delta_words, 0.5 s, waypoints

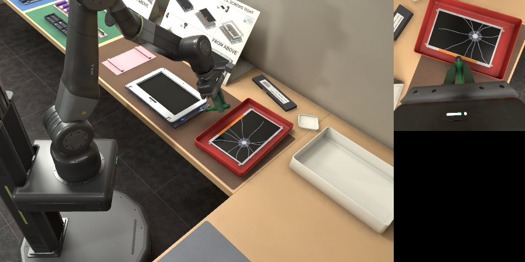R 128 817 902, 43 89 -16, -34 -1 -94, 18. Base. Camera 900, 4 72 69, 100 -5 0

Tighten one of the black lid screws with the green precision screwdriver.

R left 1 down 2 near 7 tipnear 6 cw 26 tipright 10 close 1 B500500500
